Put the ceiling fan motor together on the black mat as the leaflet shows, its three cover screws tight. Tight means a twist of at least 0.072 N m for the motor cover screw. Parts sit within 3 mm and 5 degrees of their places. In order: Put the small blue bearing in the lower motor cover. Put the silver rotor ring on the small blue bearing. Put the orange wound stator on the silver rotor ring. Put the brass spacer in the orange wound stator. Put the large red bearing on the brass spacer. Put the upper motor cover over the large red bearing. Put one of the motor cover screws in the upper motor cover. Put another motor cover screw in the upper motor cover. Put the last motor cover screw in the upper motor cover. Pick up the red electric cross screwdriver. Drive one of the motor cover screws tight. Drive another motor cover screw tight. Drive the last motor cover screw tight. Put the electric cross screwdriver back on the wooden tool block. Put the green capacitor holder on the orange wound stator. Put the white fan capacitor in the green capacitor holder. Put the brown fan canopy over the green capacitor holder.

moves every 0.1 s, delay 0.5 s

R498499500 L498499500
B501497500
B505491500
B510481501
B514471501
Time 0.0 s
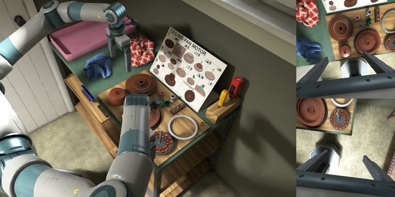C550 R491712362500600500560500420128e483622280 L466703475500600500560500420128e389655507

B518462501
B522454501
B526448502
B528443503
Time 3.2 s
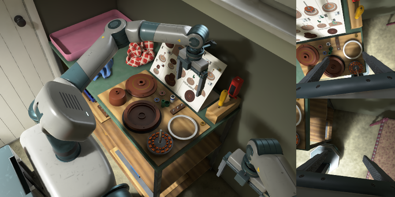C550 R574712325500600500562500422128e567622243 L544705439500600500558500418105e467655468

L465548529500514500500
L466549529500513500500
L468550528500513500500
L470552526500513500500
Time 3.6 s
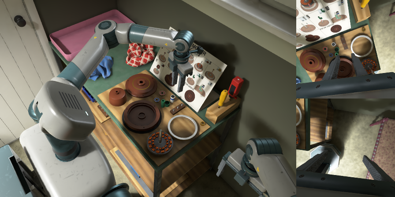C550 R574711325500600500562500422128e567622243 L532719450500600500543500410042e454661476

L473553523500513500500e471525506
L476553519500512500500e476523504
L483546514500509500500
L490536508
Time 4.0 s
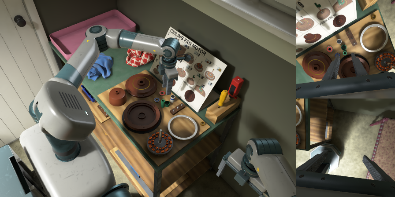C550 R574711325500600500562500422128e567622243 L521736460500600500528500404042e441671482

L495521504
hold
hold
hold
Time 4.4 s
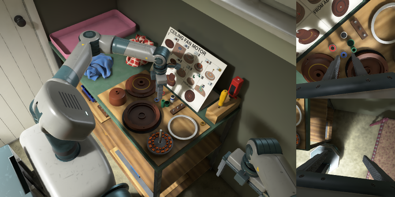C550 R573711325500600500562500422128e567622243 L513754468500600500513500401042e430680485

hold
hold
hold
L499498499
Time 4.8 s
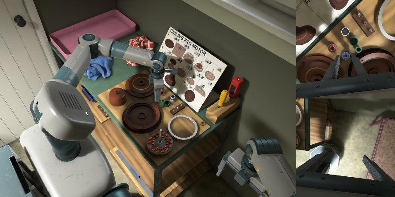C550 R574711325500600500562500422128e567622243 L511761469500600500510500401042e428684485

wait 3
L499504499
L499510499
L499513499
L499512499500501499500
L499508499
hold
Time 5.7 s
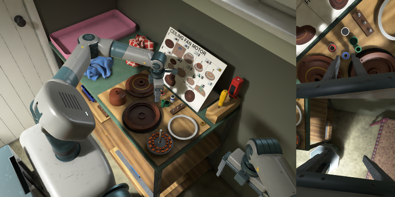C550 R574711325500600500562500422128e567622243 L511761469500600500511500401042e428684485

L499500500500500500500
hold
L500499500500500500480
hold
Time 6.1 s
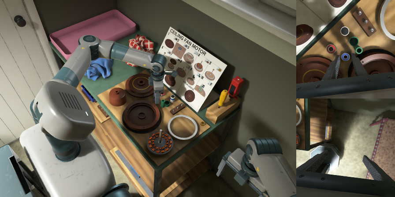C550 R574711325500600500562500422128e567622243 L511765469500600500510500401042e428686485

hold
hold
hold
hold
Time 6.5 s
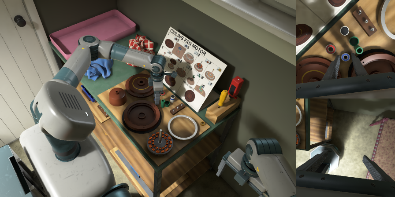C550 R574711325500600500562500422128e567622243 L511766469500600500510500400042e428687485

L498487497
L495476494
L488466484
L479466472
L471475460
L465486452
L463499449e488499501
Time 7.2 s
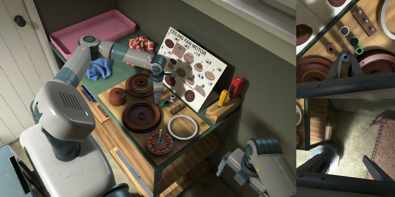C550 R574711325500600500562500422128e567622243 L511765469500600500510500400030e428687485

L463507450
L470512459
L478513470
L487510483
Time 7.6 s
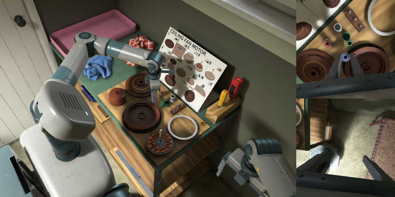C550 R574711325500600500562500422128e567622243 L506755461501600501510500400030e423682486

L493506491
hold
hold
hold
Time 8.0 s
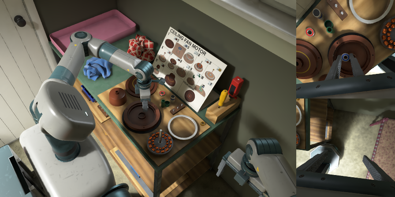C550 R573711325500600500562500422128e567622243 L494756445501600501510501400030e419682486

hold
hold
L499504500
L499507500
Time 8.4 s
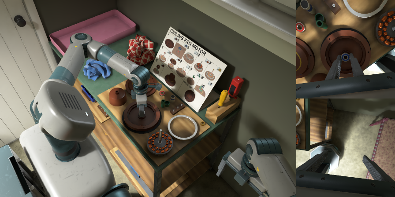C550 R574711325500600500562500422128e567622243 L491758441500600500510500400030e419684486

L498509500
L499507499
L499506499
L499505499
L499503500
hold
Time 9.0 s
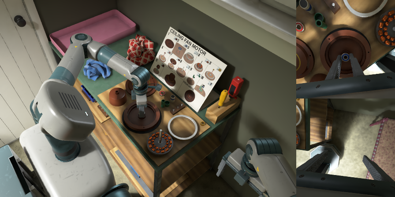C550 R574711325500600500562500422128e567622243 L491760441500600500510500400030e419685486

hold
hold
L499499499500500500510
hold
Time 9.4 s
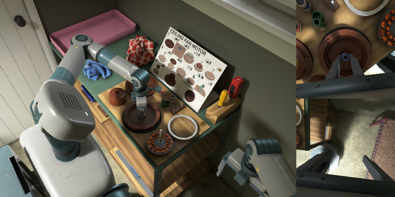C550 R574711325500600500562500422128e567622243 L491762441500600500510500400030e419686486

hold
hold
hold
hold
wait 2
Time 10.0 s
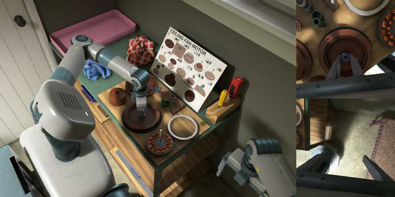C550 R574711325500600500562500422128e567622243 L490763441500600500510500400030e419687486

L502490499
L506480498
L519475494
L532477489500499500540
L546484483500499500540
L555491480500498500533e562495488
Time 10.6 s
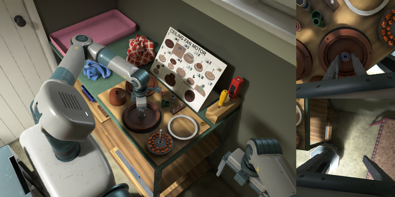C550 R574711325500600500562500422128e567622243 L490763441500600500510500400040e419687486

L559497479
L559501479
L559504479500499500500
L559507479
